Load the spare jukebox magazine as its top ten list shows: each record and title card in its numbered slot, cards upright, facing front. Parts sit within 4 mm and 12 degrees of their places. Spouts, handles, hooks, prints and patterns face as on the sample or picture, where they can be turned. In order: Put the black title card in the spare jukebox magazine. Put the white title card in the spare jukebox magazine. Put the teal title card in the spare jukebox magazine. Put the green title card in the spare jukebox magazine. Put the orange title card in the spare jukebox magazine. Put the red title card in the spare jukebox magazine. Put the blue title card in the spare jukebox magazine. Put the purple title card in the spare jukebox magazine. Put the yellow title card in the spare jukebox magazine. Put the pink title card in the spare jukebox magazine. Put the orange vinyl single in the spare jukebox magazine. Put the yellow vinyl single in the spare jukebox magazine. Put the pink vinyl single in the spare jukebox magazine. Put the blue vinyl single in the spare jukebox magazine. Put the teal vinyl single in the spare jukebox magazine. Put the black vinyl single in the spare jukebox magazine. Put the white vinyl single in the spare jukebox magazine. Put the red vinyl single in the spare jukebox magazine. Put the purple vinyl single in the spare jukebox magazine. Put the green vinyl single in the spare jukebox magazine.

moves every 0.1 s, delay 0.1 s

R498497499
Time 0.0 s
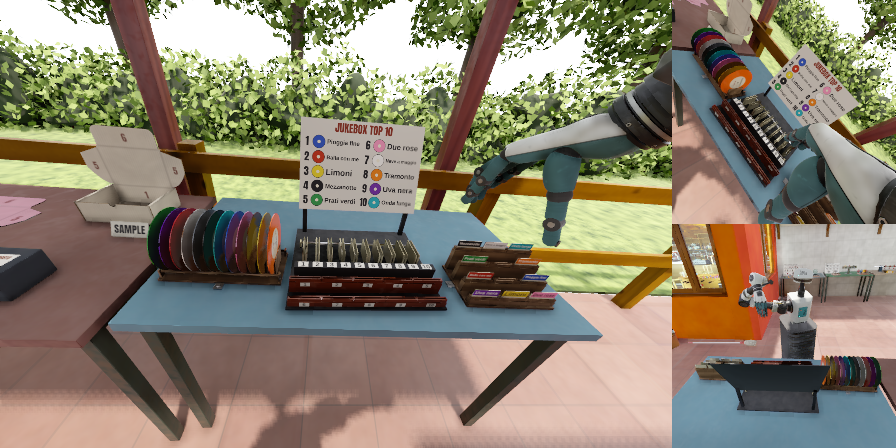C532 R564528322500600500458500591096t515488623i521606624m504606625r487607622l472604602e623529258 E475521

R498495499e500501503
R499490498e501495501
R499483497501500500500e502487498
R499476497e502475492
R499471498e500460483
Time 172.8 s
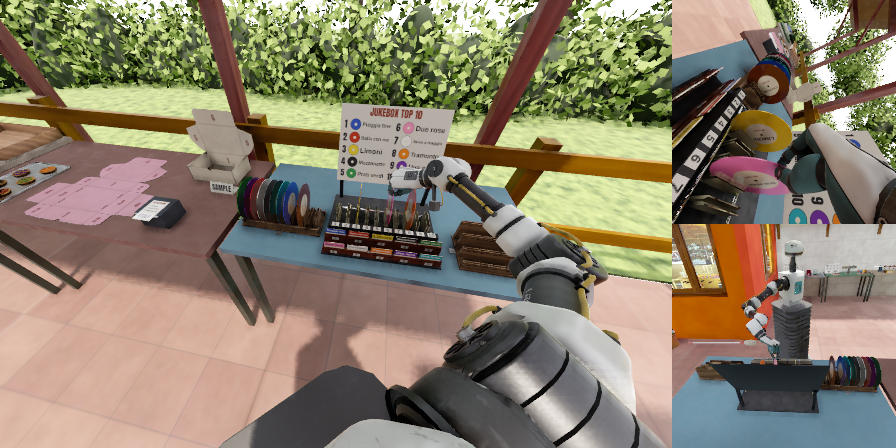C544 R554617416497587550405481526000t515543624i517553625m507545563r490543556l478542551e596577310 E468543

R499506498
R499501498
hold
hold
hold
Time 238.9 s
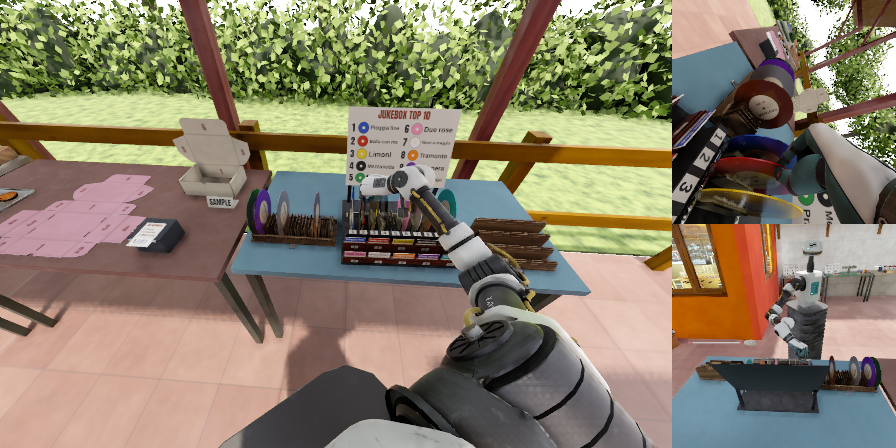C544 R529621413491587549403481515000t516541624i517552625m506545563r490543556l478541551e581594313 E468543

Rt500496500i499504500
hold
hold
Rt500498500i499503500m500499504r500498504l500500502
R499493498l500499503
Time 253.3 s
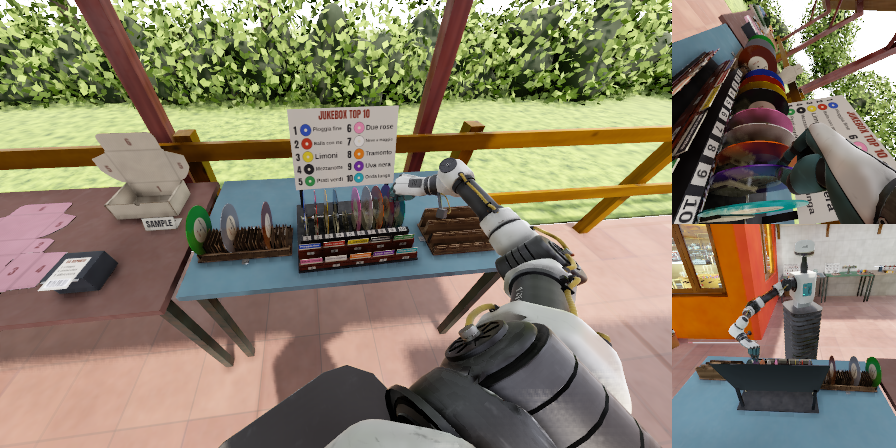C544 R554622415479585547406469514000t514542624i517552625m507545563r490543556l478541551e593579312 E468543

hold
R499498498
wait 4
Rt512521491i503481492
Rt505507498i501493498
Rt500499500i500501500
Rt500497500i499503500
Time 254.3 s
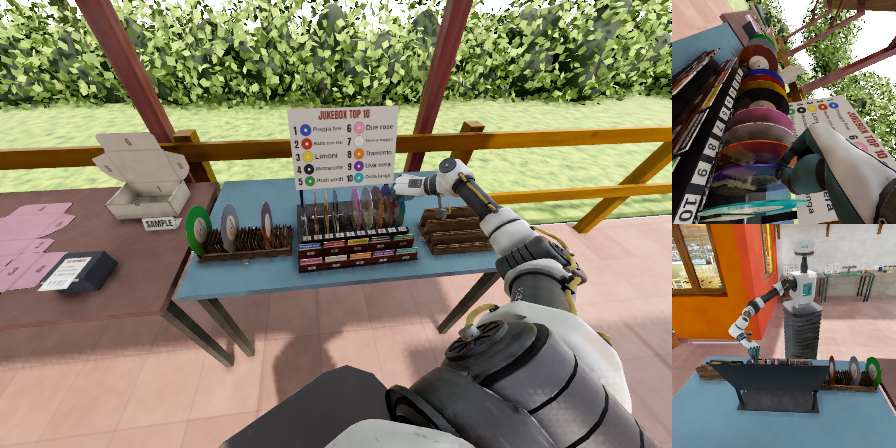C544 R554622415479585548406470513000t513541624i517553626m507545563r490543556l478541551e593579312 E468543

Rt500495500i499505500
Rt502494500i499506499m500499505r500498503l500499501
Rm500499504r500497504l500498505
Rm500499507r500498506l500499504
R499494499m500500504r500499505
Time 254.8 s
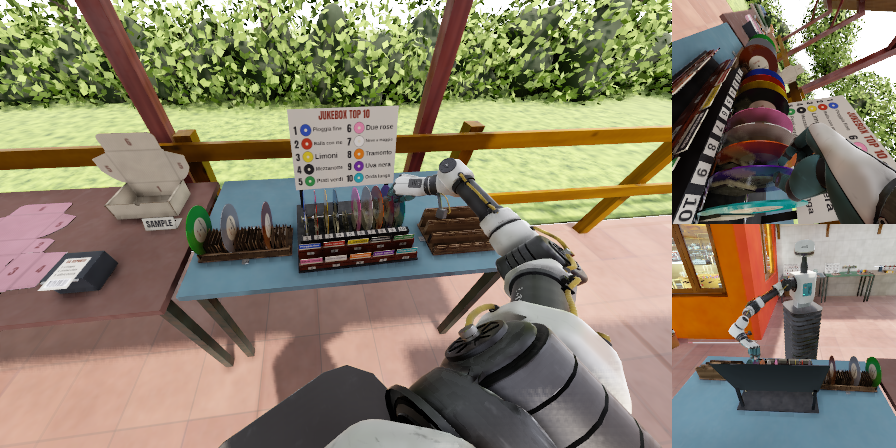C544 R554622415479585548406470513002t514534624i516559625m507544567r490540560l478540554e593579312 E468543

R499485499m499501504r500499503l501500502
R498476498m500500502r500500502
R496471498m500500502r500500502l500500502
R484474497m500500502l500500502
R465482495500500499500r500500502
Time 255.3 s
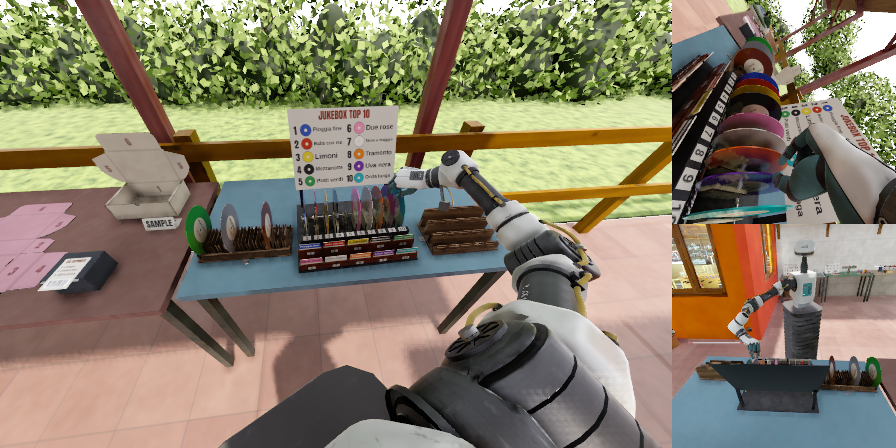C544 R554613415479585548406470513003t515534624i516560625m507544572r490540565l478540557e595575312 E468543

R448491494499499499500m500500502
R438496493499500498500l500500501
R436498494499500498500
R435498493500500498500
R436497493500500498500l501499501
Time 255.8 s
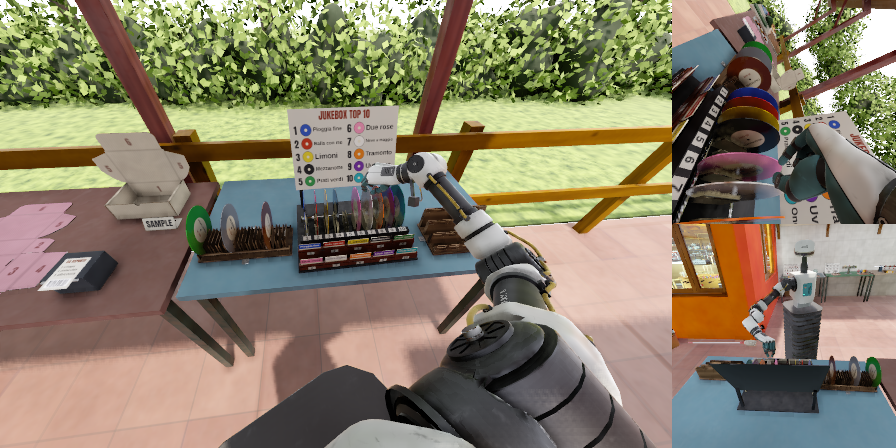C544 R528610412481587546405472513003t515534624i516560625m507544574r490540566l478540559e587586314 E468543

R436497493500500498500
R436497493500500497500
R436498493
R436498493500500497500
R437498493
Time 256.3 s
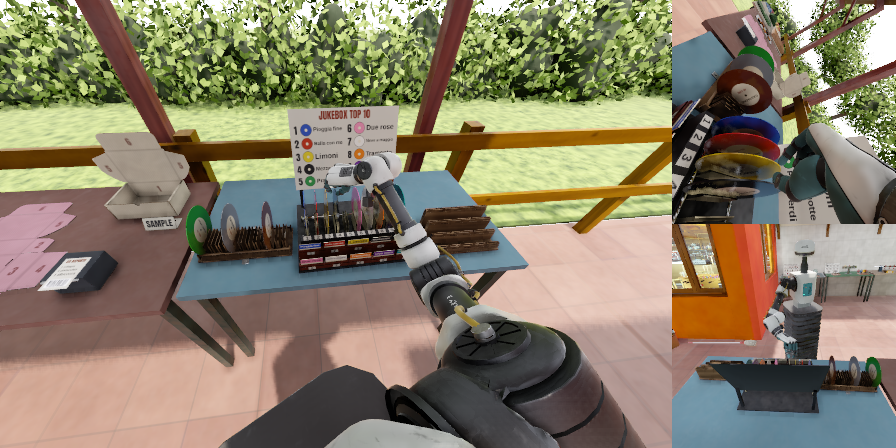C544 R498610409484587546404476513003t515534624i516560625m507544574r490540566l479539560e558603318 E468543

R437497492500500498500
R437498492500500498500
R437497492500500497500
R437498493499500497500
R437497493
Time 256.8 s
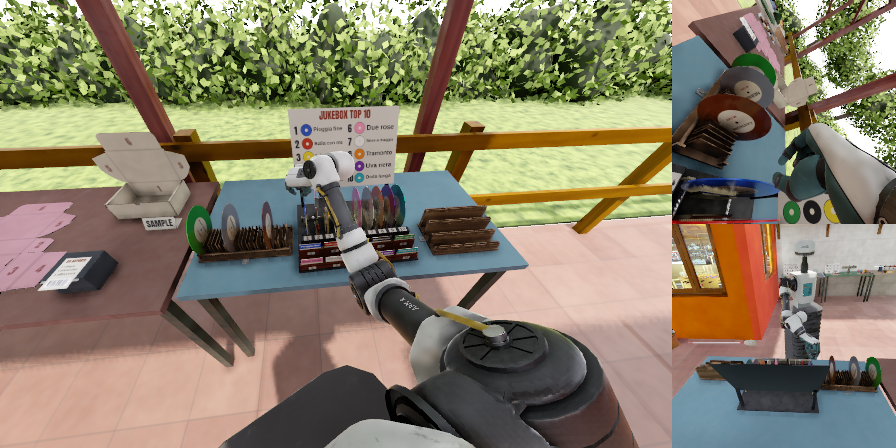C544 R468610406488588545403480513003t515534624i516560625m507544574r490540566l479539560e524606317 E468543

R436498493500500498500
R437497492500500498500
R438498492500500497500
R447497493
R460498495
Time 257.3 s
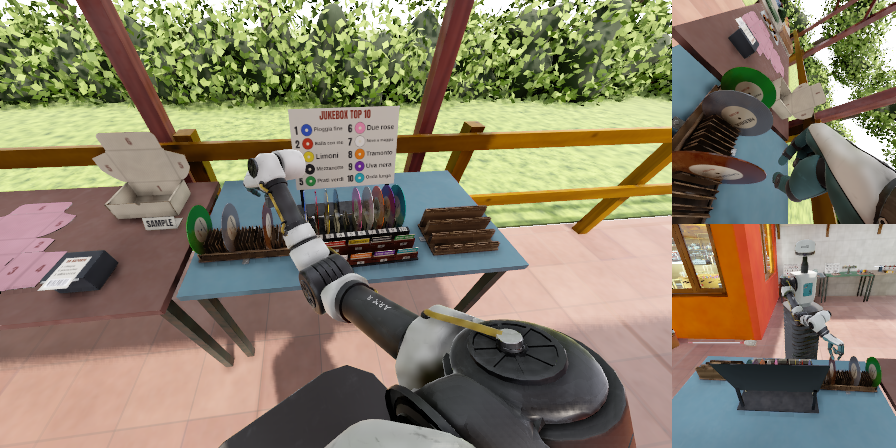C544 R438610404491589544402484514003t515534624i516560625m507544574r490540566l479539560e499596314 E468543

R477498497
R491498498
R498498498500500500500
hold
hold
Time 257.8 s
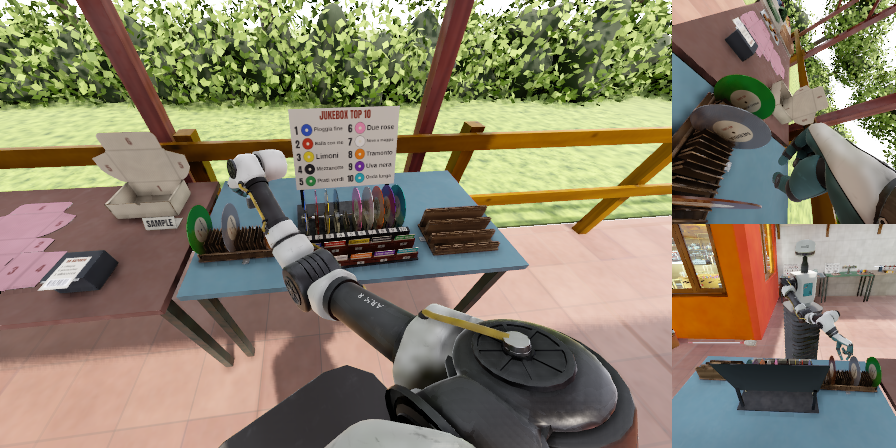C544 R430610403492589544402484514003t515534624i516560625m507544574r490540566l479539560e492591313 E468543

B500501501
B502509506
B505524517
B508540527
B510549534
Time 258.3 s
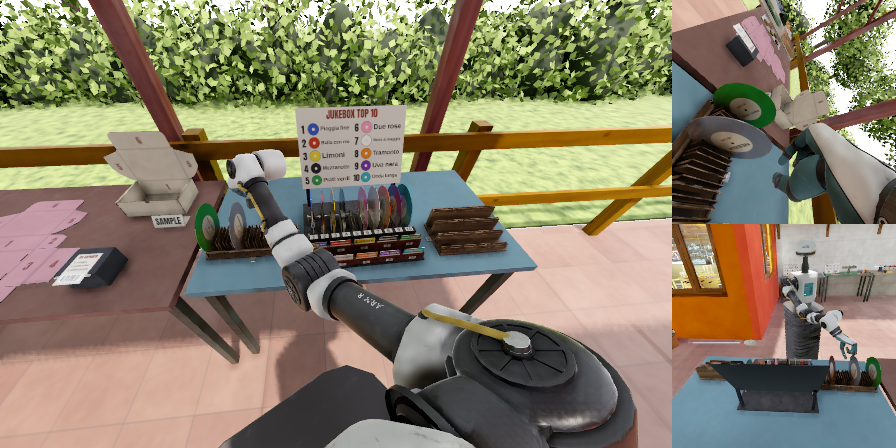C545 R428609402491589544402484514003t515534624i516560625m507544574r490540566l479539560e491591312 E468543

B510549533
B508541529
B505526518
hold
hold
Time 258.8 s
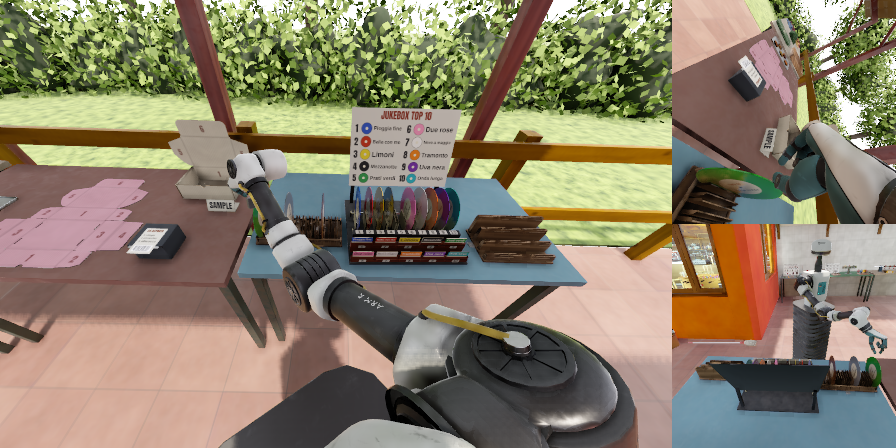C544 R431609403493589544402485514003t515534624i516560625m507544574r490540566l479539560e496591314 E469543

hold
R499499499500500500500
hold
hold
hold
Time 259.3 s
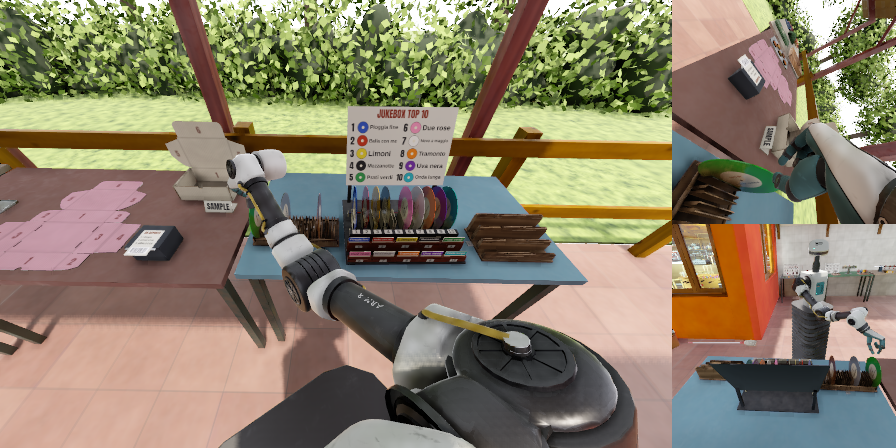C544 R429610403492589544402484514003t515534624i516560625m507544574r490540566l479539560e491591312 E468543

hold
hold
hold
hold
R498506497
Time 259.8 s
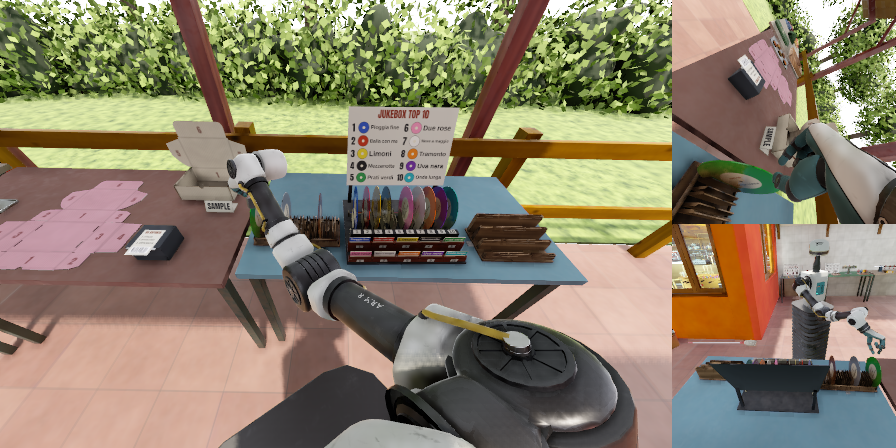C544 R430610403492589544402484514003t515534624i516560625m507544574r490540566l479539560e491591313 E468543

R498513496
R499520496
R500520498
R500518498
R500513499t500504501i500497501
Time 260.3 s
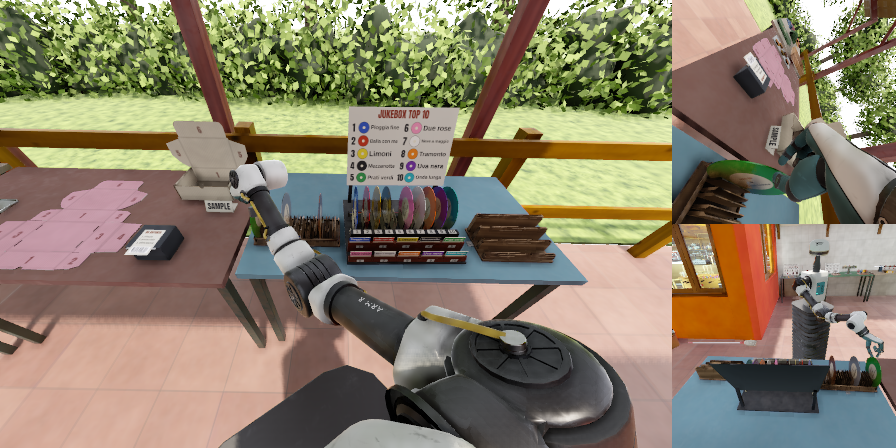C544 R430617402492589544402484514003t515534624i516560625m507544574r490540566l479539560e492593311 E468543

R500508498
Rt500505500i500496500
Rt500506500i500494500
R500498499t500506500i501494500
Rt500502499
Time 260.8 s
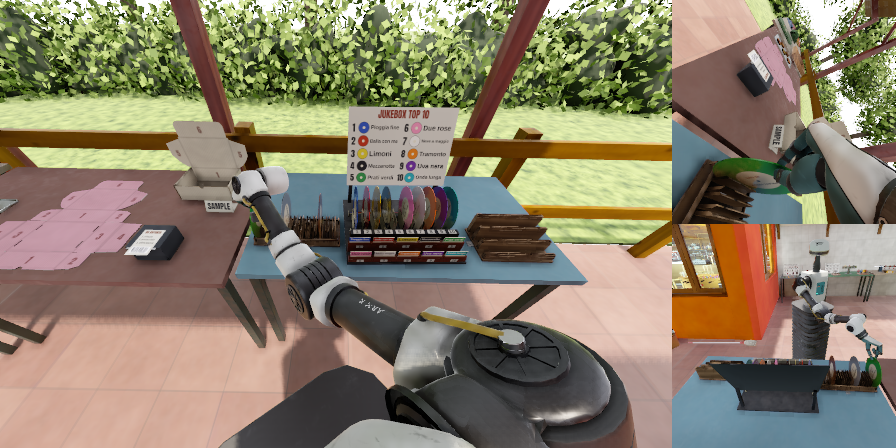C544 R430621402492589544402484514000t515540625i516555626m507544574r490540566l479539560e493595310 E468543

Rt501512495i502488495m500499499r500501498l500500498
Rt503522490i504478490m500500497r500500497l500500497
Rt504530486i505473485r500500497
Rm500500497r500500497l501500497
Rm500500497r500500497
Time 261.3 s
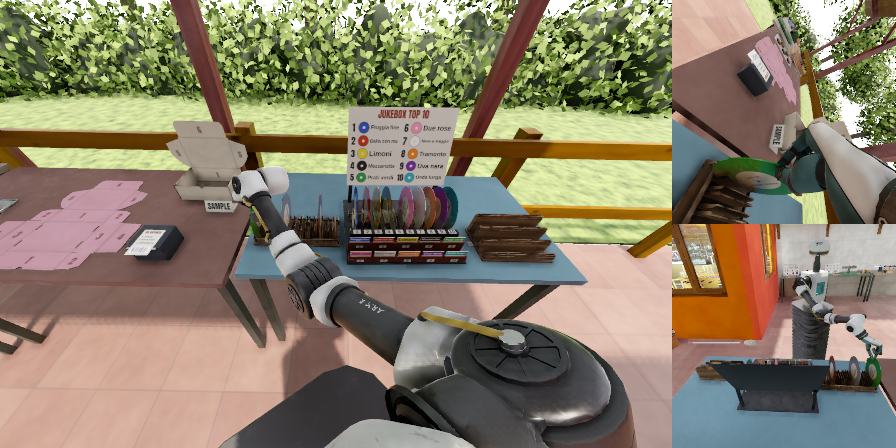C544 R430621402492589544402484514000t515542624i517553625m507544571r490540563l479539557e493595311 E468543

Rt504527487m500500497r500500497l501501498
Rm500500497r500500497l500500498
hold
Rm500500497r500501497l500500498
R499496498
R499487498t505527487m500500497l500501498
R500476499r499501499
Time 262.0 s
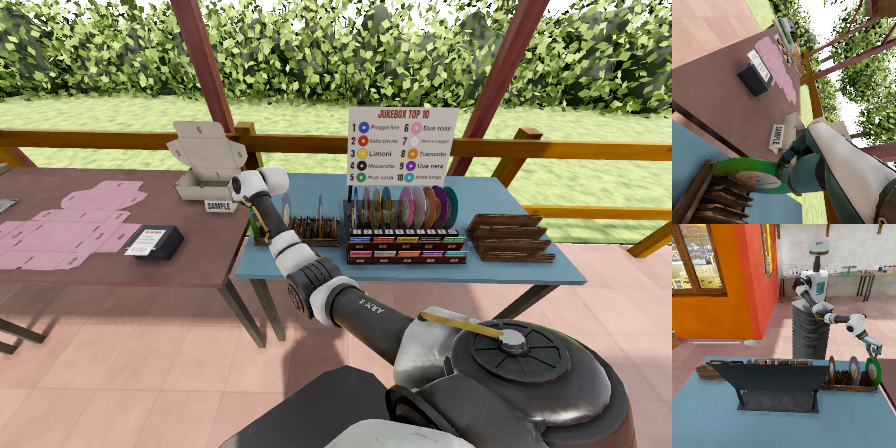C544 R430621402492589544402484514000t515543624i517553626m507544566r491541558l479539553e493595311 E468543

R500465499
R500458499i505473486m500501499r499501499l500501499
R500449499
R503442499
R509439499500499500500r500502499l500501500
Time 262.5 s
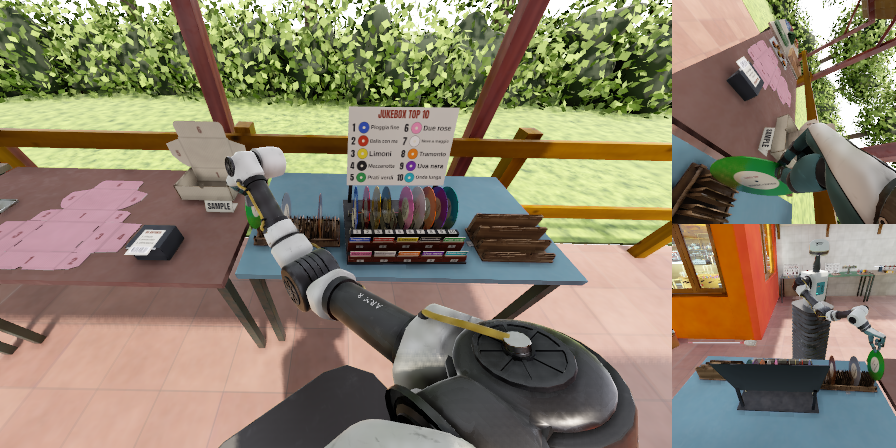C544 R430605402492589544402484514000t515543624i516553626m507545563r490542556l478541551e491590313 E468543

R518439500
R530446501
R540453502
R550465503
R556475503501499500500
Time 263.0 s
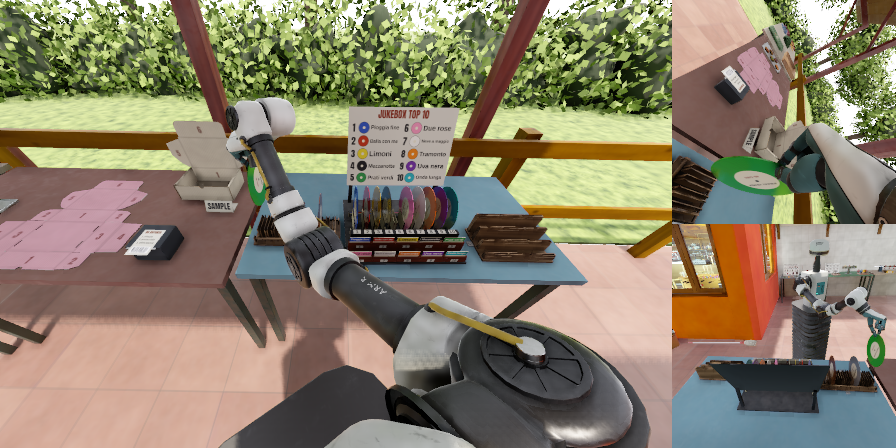C544 R441579403492589544402484513000t515543624i516553626m507545563r490543556l478542551e494582320 E468543

R560487503
R561493503
R561497504500500500500
R562497504
R563498504501499501500
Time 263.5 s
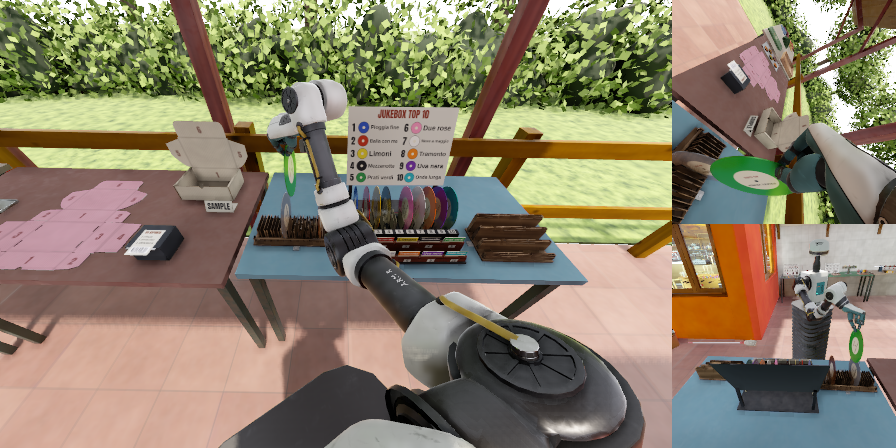C544 R469572405491589545402484512000t515543624i516553626m507545563r490543556l478542551e513586328 E468543

R562498503
R562498503
R561498503
R562498504500499500500
R561498504501499500500
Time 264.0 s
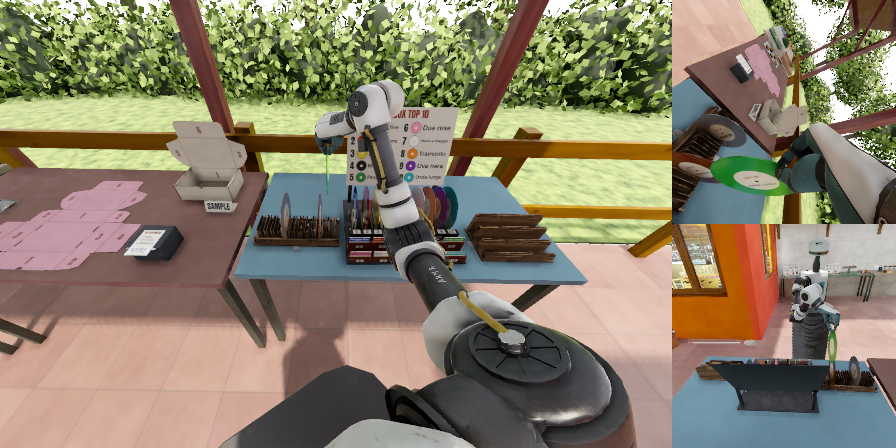C544 R499572408490588546402483511000t515543624i516553626m507545563r490543556l478542551e545587332 E468543

R562498504
R562498503
R562498503
R562498504501499501500
R561498504
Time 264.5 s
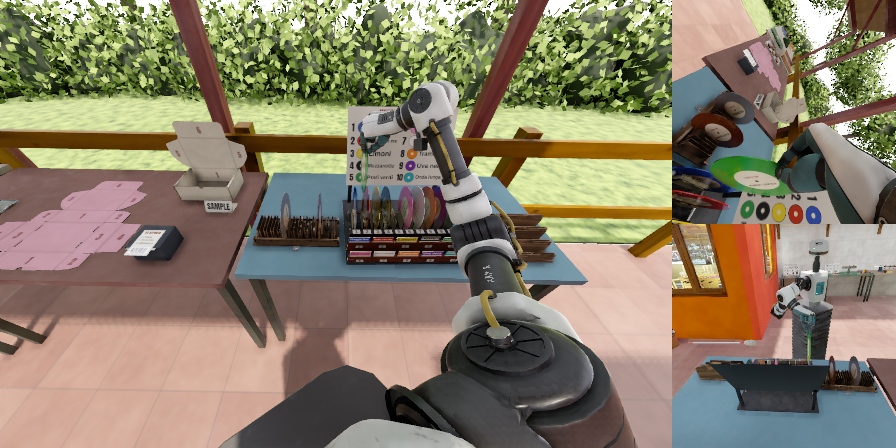C544 R528572411489588547402483510000t515543624i516553626m507545563r490543556l478542551e577577326 E468543

R561499504
R557508503
R552520502501499500500
R536537501
R520550500
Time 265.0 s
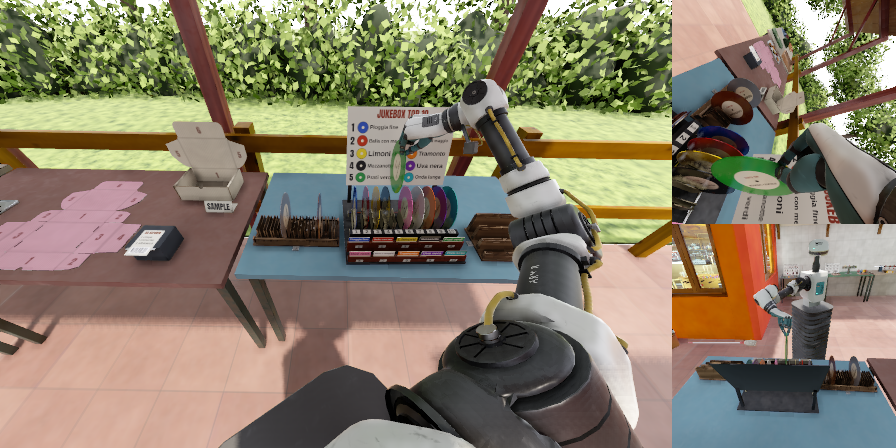C544 R557576413488587548402482509000t515543624i516553626m507545563r490543556l478542551e595564317 E468543

R506558499
R501556498
R499544498
R499530498
R499514498t506527486
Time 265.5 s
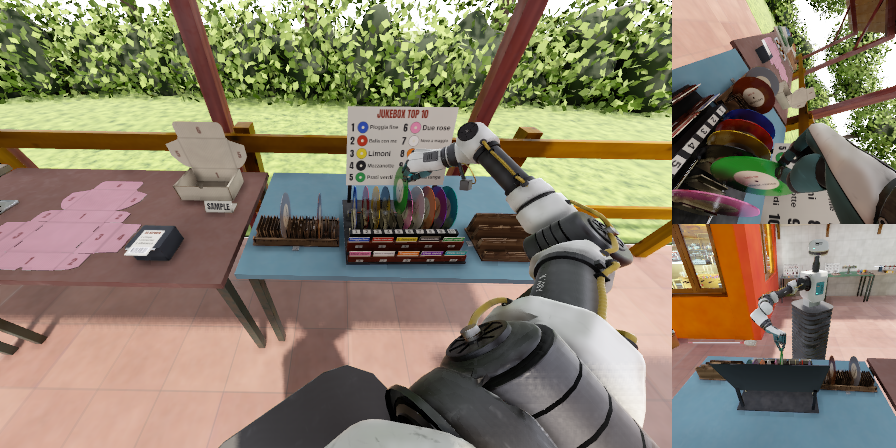C544 R562601414487587548402481508000t515543624i516553626m507545563r490543556l478542551e599566312 E468543

hold
hold
hold
hold
hold
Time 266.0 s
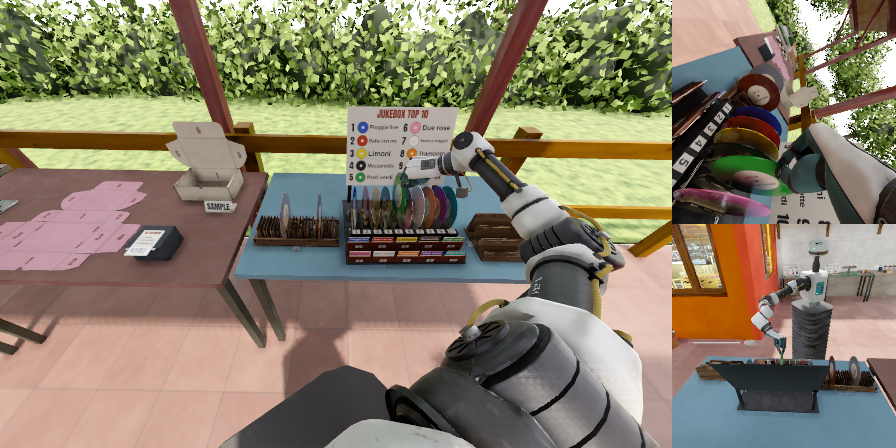C544 R562605414488587548402482508000t515543624i516553626m507545563r490543556l478542551e598568312 E468543

hold
hold
hold
R498497498
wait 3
R499502499
R499507500
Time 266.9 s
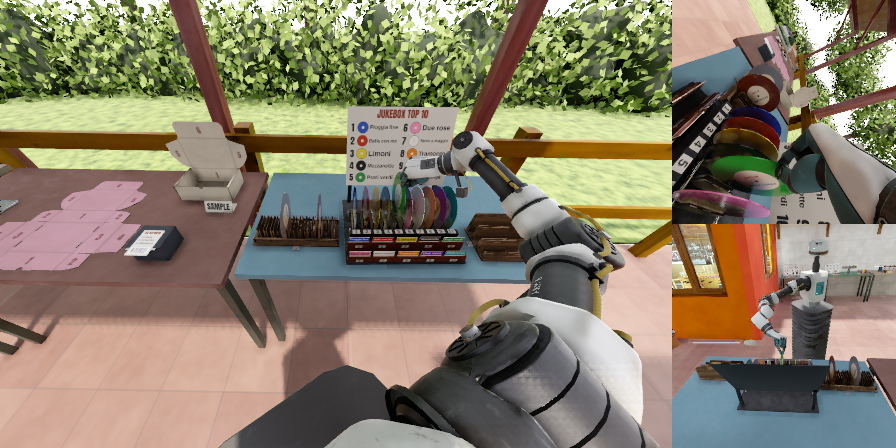C544 R562605414488587548402482508000t515543624i516553626m507545563r490543556l478542551e598568312 E468543

R499510500
R499510500
R500513499
R500517498
R501520498
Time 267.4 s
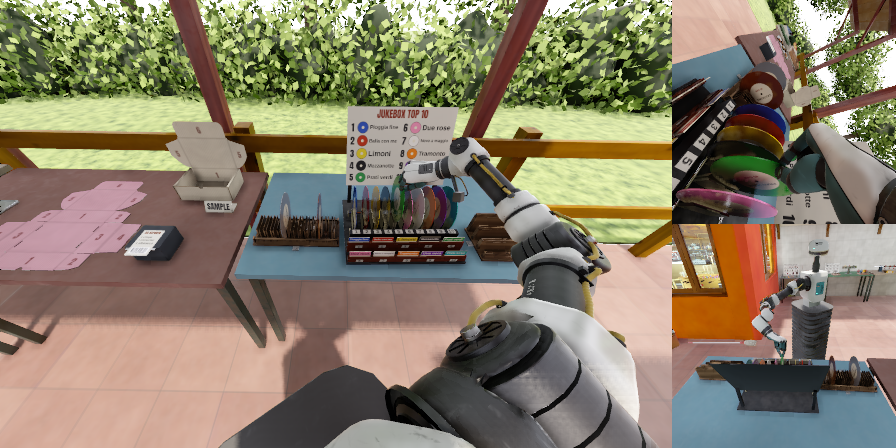C544 R562610415487587548402481508000t515543624i516553626m507545563r490543556l478542551e596572313 E468543

R500520498501499500500
R500518498
R499513498
R499507498
hold
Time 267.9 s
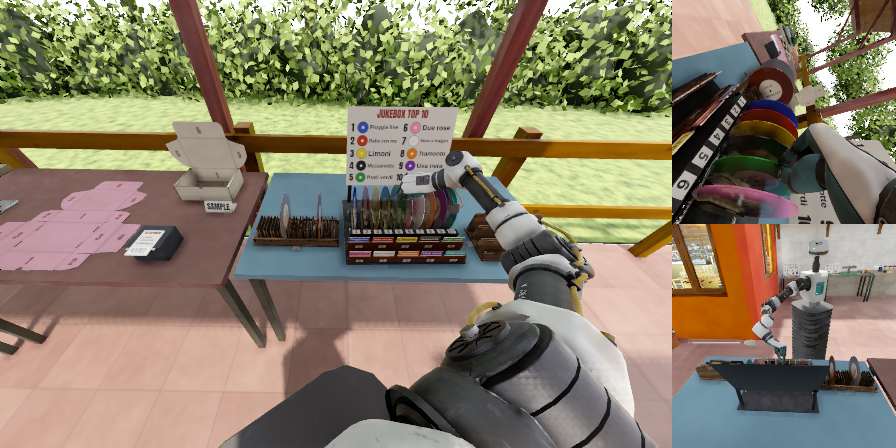C544 R562620414487587548402481507000t515543624i516553626m507545563r490543556l478542551e594576312 E468543

hold
hold
hold
R500498499t503514495i502486495
Rt499500500i500499500
Rt500498500i500502500
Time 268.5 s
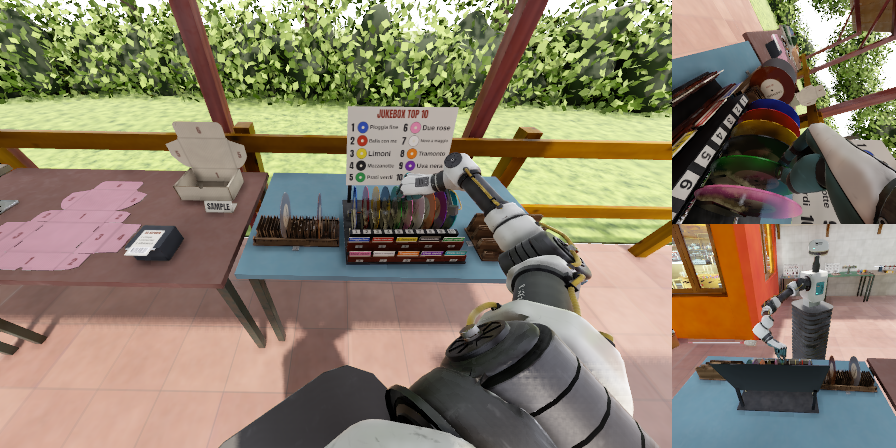C544 R562621415487587548402481507000t515542624i516554626m507545563r490543556l478542551e594577313 E468543

Rt500496500i499504500
R499499498t501494500i500505499m500500502r500499502l500499501
Rt501494500i500505499m500501504r500496504l500500503
Ri500503500m500500505r500499505l500499504
R499493498m500497505r500499503l501497504
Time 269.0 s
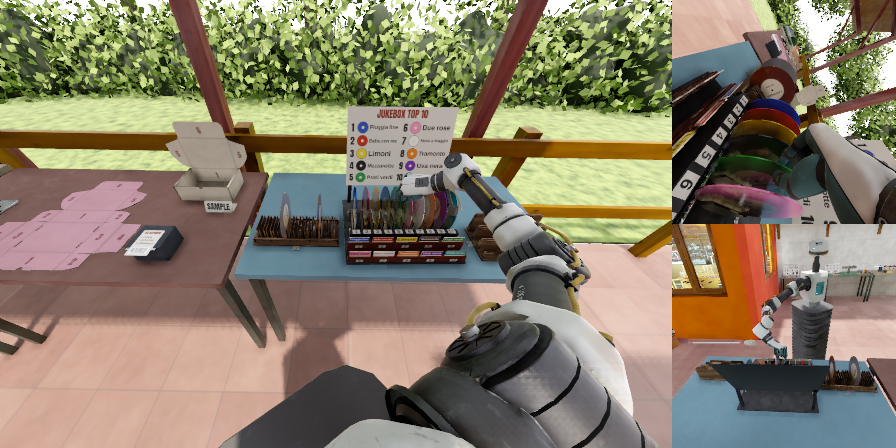C544 R562621414487587548402481507002t515535624i516559625m507545566r490541559l478541553e594577313 E468543

R499485498m500497505r500501504l501498505
R499476499i500499500
R499471499m500500502r500501503
R493467498t500488500i499512499m500501502r500500502l501500502
R484462498t500482500i499518500
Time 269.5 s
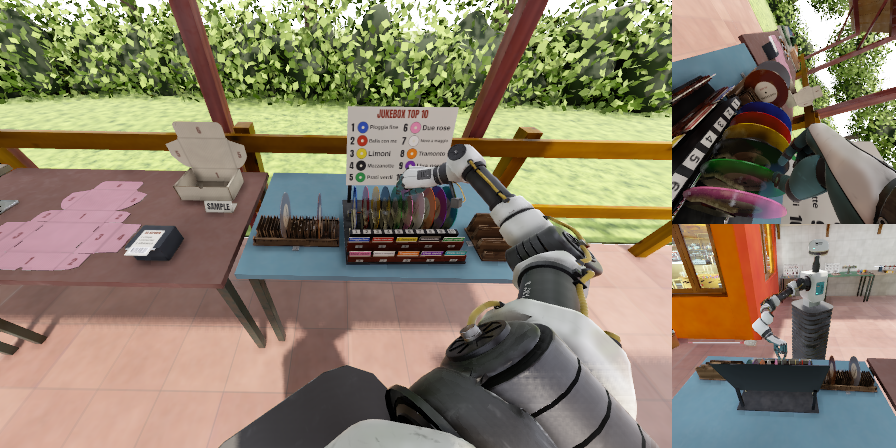C544 R562613415487587548402481507003t515534624i516560626m507543572r490542564l478539559e595574313 E468543

R474458498m499501502r500499501
R467455498r500499501
R468459497m500500501
R475469498
R486481499
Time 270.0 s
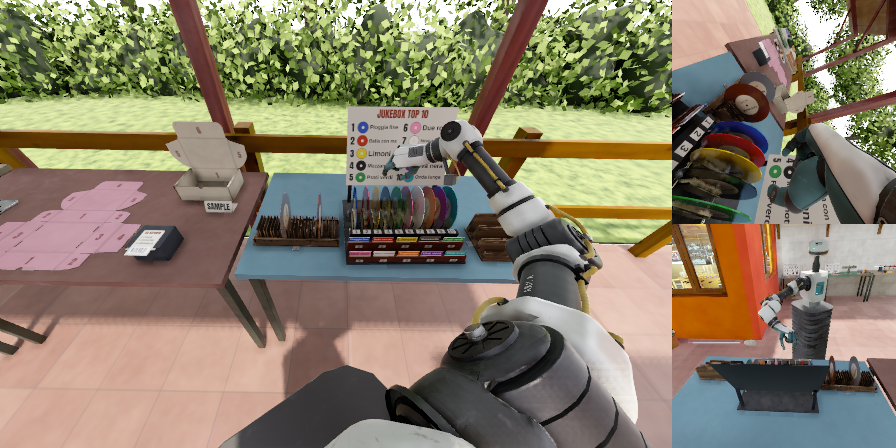C544 R549594414487587548402482507029t515516624i515578626m506544574r490540566l479539560e595571315 E468543

R494491499
hold
hold
hold
hold
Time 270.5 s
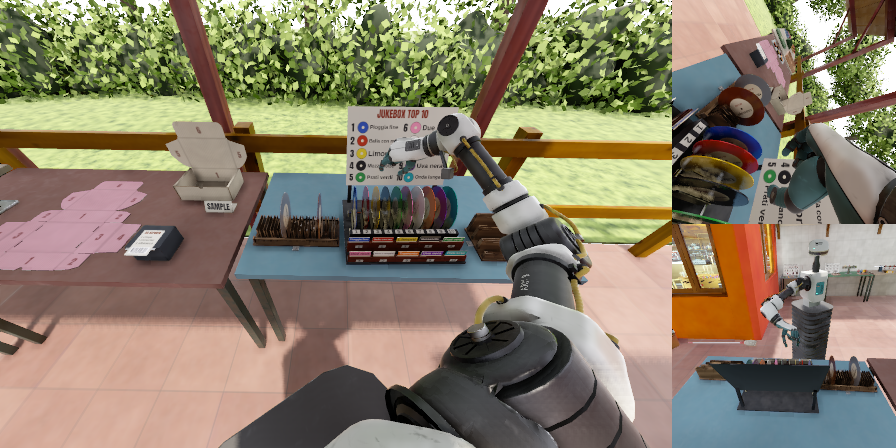C544 R547591414487587548402481507030t515516624i515578626m506543575r490540566l479539560e593572316 E468543

hold
hold
hold
hold
hold
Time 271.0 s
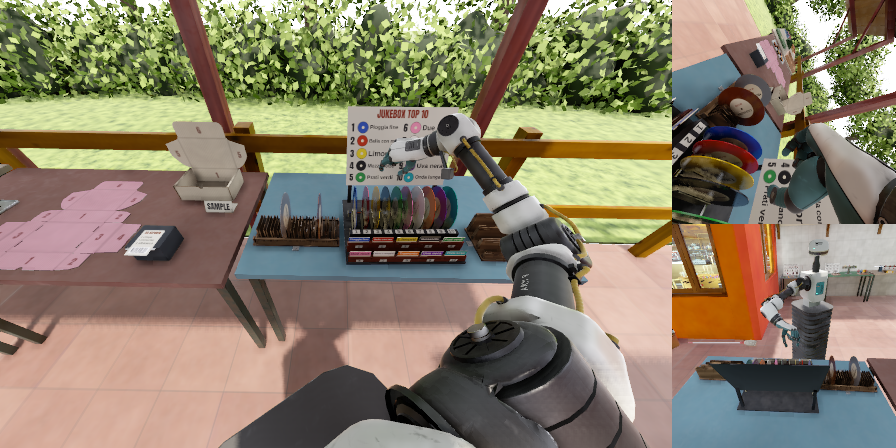C544 R547591414487587548402481507030t515516624i515578626m506543575r490540566l479539560e593571316 E468543

hold
hold
hold
hold
hold
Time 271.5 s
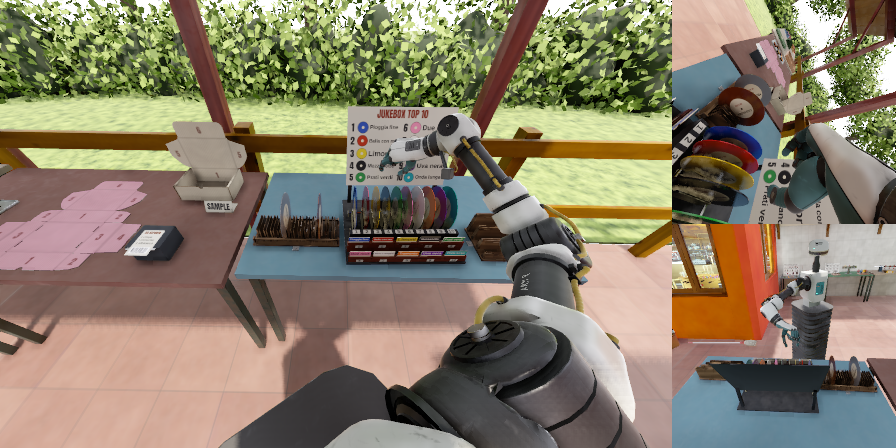C544 R547591414487587548402481507030t515516624i515578626m506543575r490540566l479539560e593571316 E468543

done
